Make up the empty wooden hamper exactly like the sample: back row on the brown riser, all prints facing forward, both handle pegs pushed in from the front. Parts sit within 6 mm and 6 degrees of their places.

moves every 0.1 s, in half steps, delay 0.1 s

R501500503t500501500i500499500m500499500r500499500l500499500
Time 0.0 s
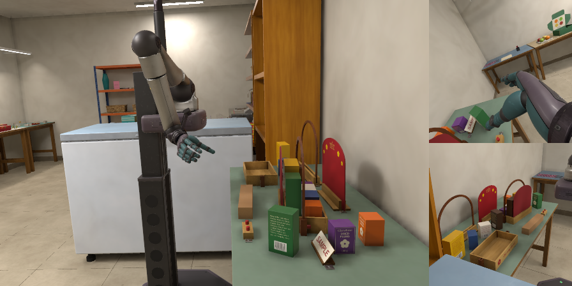C510 R490553514582541460463483409096t515488623i521606624m504606625r487607622l472604602e442458534

R504512497502494501500t500510501i500490501m500489500r500489500l500492504e513502495
R509530491507484503500t500509502i500496501m500497500r500494500l500496502e536504490
R514548485511474505500t500507501i500494501m500496500r500496500l500499501e546506487
R518558482514466509500t500505501m500499500r500497500l500498501
R518560480515462510500t500516501i500490501m500494500
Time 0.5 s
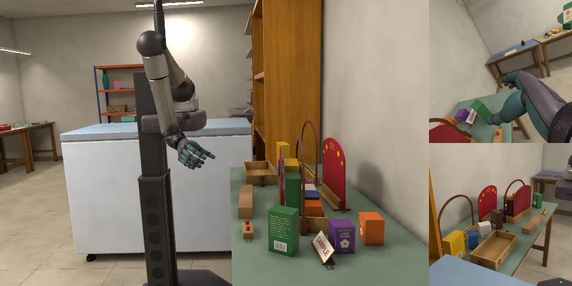C510 R493561512585545474477488404085t515498625i521597626m504600625r488599622l472600605e449460532

R516558481514462511500t500500499i500498500l500498501
R516554481514462511500t500505500i500498500m500498500l500499501
R516552481514462513500t500492499i500503499m500499500
R516552481511460514500
R518552482511460514500
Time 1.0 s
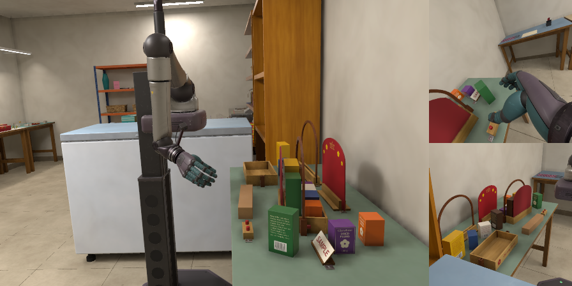C510 R496574509584554506508498400079t515500625i521595626m504595625r488596622l472596607e454463530

R518554482510462516500
R518554482510462516500
R519556483509462518500
R520558481507462517500
R522558482506464516500
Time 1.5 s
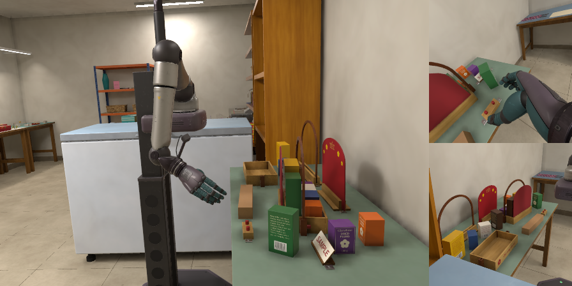C510 R500587505571562535538508408082t515499625i521595625m504595625r488596622l472596607e463470526

R521558484505468513500
R516542490504476511500
R507524495
hold
R499500502
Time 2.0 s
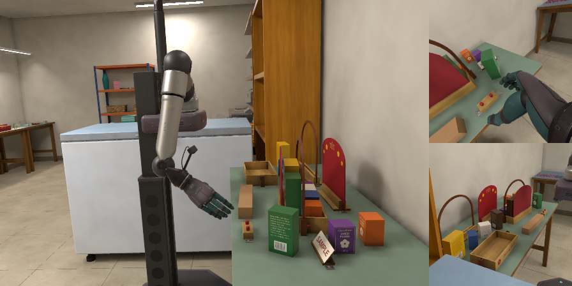C510 R503596503559565547552514416082t515499625i521595625m504595625r488596622l472596607e470477524

hold
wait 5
R500498504
hold
hold
R499498502
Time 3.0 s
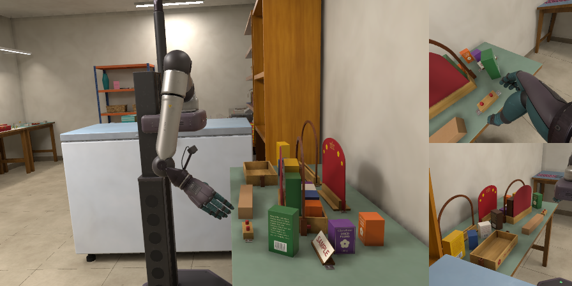C510 R503596503560565547551514415082t515499625i521595625m504595625r488596622l472596607e470477525

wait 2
R507502521497494501500
R520506552495486502500
R534512583492474503500
R540514601491466505500e533496505
R543514609489462504500e535494506
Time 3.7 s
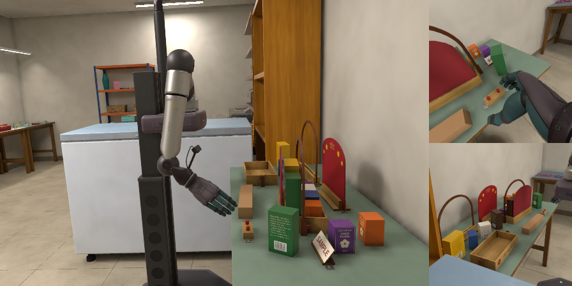C510 R507598516552568552562512423082t515499625i521595625m504595625r488596622l472596607e474476525

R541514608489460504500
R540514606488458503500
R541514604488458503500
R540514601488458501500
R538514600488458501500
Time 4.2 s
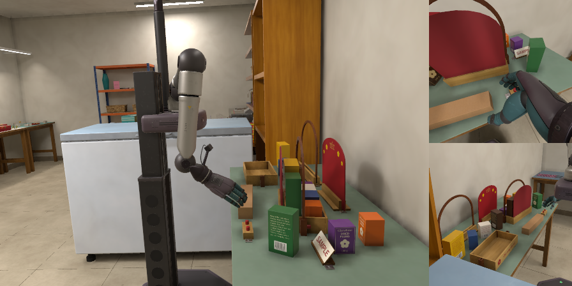C510 R516601540532575558583507445082t515499625i521595625m504595625r488596622l472596607e484476527

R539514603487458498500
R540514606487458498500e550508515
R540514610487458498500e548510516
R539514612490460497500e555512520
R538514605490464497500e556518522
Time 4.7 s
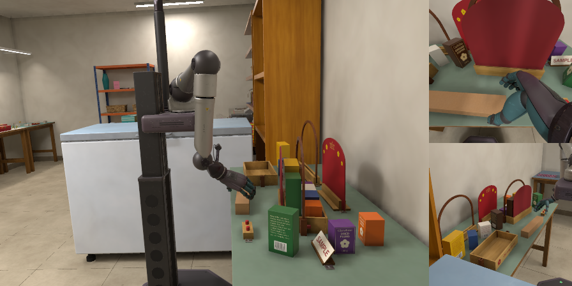C510 R524605564513580558597502475082t515499625i521595625m504595625r488596622l472596607e496478531

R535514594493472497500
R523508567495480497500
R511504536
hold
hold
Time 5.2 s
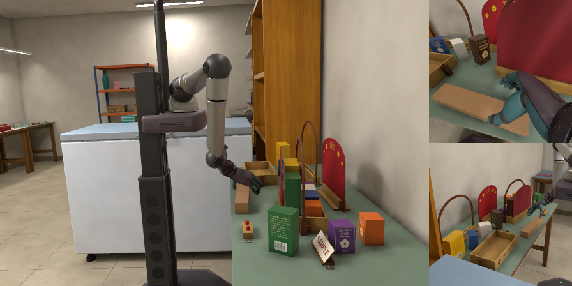C510 R529607577506582557599500489082t515499625i521595625m504595625r488596622l472596607e504481534

hold
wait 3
R497498505
R491498527
R486496551
R483496567
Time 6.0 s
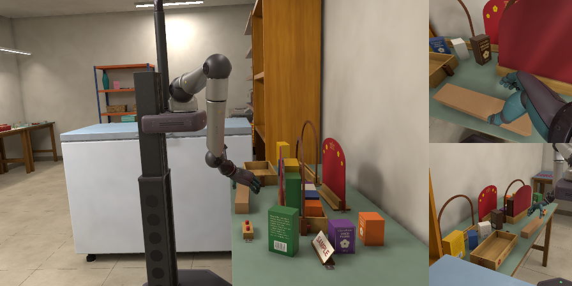C510 R528607581506582557599500489082t515499625i521595625m504595625r488596622l472596607e504482534

R484496566
R489498546
hold
hold
hold
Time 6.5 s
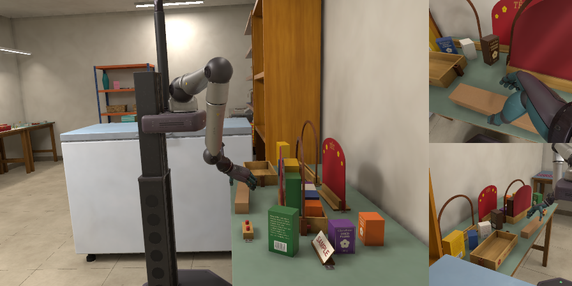C510 R526607590506582557599500489082t515499625i521595625m504595625r488596622l472596607e505484534

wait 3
R498524508t500504500i500495500m500495500r500495500l500496502
R500550513
R500564518t500504500i500495500m500495500r500495500
R500560518i500499500m500499500
R498540513t500506500i500496500m500498500
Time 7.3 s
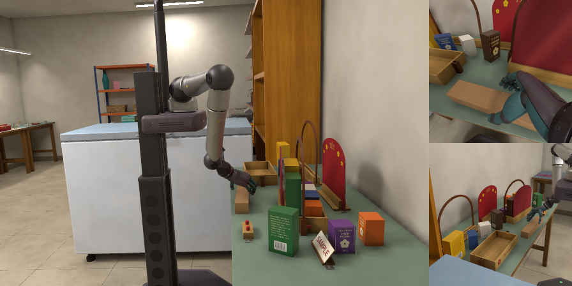C510 R527615592506582557599500489072t515503625i521590625m504590625r488591622l472592608e506495534

Rt500501500i500498500m500499500
Rt500505500i500496500m500498500
Rt500504500i500495500m500495500r500494500l500498501
Ri500495500r500490500
Rt500504500i500495500m500495500r500495500
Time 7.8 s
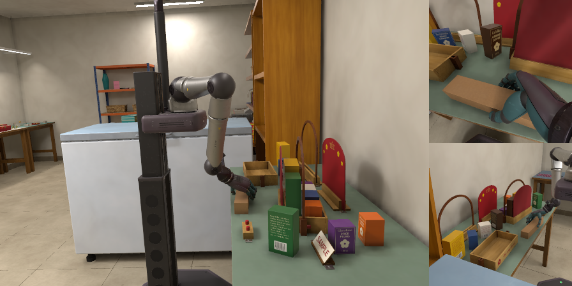C510 R527619593506582557599500489062t515509625i521584625m504586625r488587622l472591609e507497534

Rt500504500i500496500m500495500r500495500
Rt500501500i500499500m500499500r500496500
Rt500505500i500498500
Rt500511499i500496499m500499499
Rt500513499i500495499
